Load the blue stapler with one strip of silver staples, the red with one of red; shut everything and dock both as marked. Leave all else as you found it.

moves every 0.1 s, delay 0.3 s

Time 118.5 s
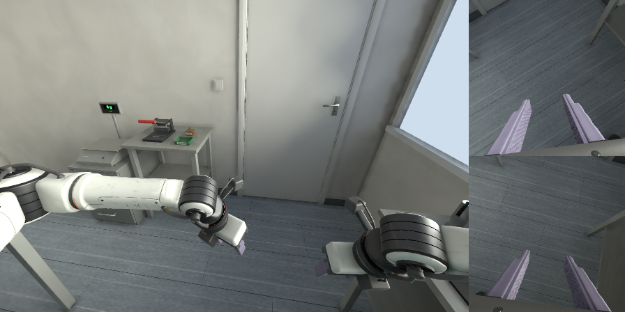C529 R565616319501593537600500496060e623533253 L503616338520593532584500446056e414550314 E517529

B524501511
B520500509
B516500507
B512500506
B508500504
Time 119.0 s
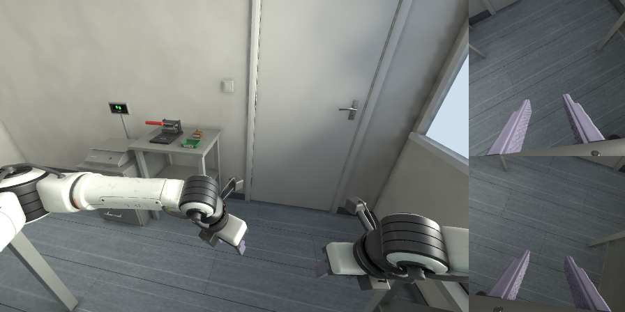C529 R565616319501593537600500496060e623533253 L503616338520593532584500446056e414550314 E517529

hold
hold
hold
hold
hold
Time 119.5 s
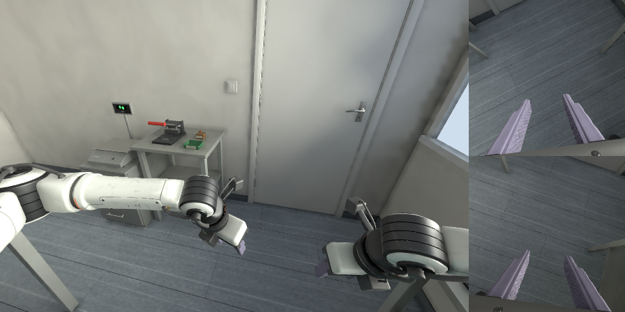C529 R565616319501593537600500496060e623533252 L503616338520593532584500446056e414550314 E517529

hold
B502500502
B506500505
B511500509
B516500512
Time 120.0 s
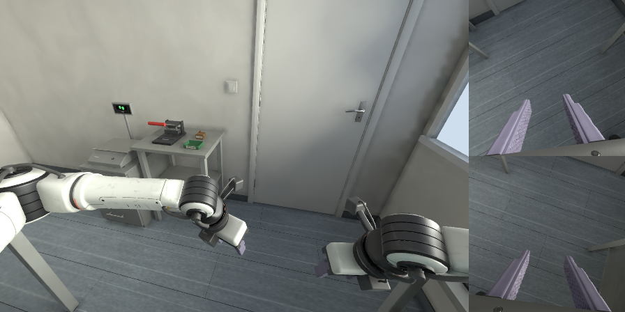C529 R565616319501593537600500496060e623533253 L503616338520593532584500446056e414550314 E517529

B520500515
B524500519
B527501522
B531501525
R499500501 B535501528
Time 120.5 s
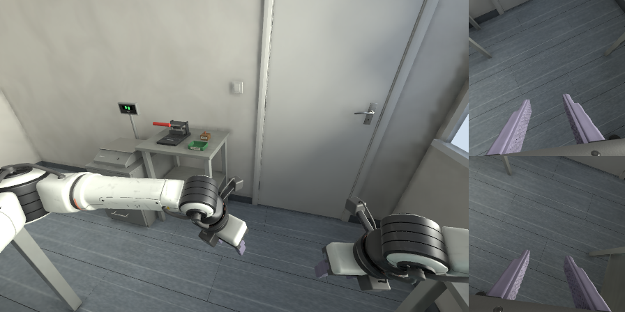C529 R565616319501593538600500496060e623533253 L503616338520593532584500446056e414550314 E517529

B539501532
B543501534
L499500500 B547502537
B550502540
B552502542
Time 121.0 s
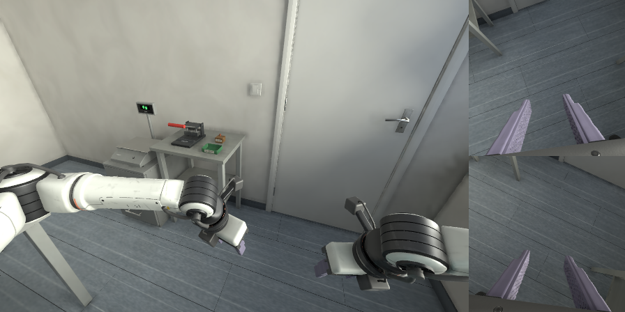C529 R565616319501593538600500496060e623533257 L503616338520593532584500446056e414550315 E517529

B555502544
B558503547
B561503549
L499501501 B564503551
B566503553
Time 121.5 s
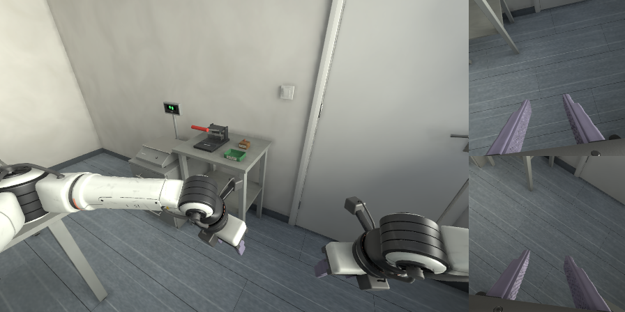C529 R565616319501593537600500496060e623533253 L503616338520593532584500446056e414550314 E517529

B568503554
B569503555
B571504557
B572504558
B573504559
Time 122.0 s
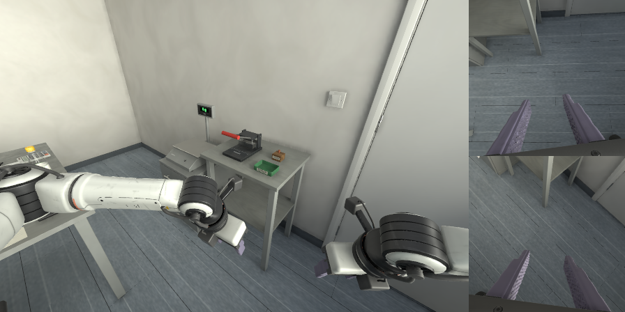C529 R565616319501593537600500496060e623533253 L502616338520593532584500446056e414550314 E517529

B574504559
R499500500 B575504560
B575504560
B575504560
B575504560
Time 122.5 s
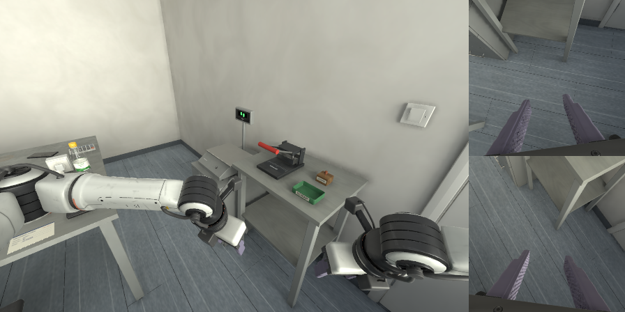C529 R564616319501593537600500496060e623533253 L502616338520593532584500446056e414550314 E517529

B575505560
B574505560
B573504559
B572503558
B571503556
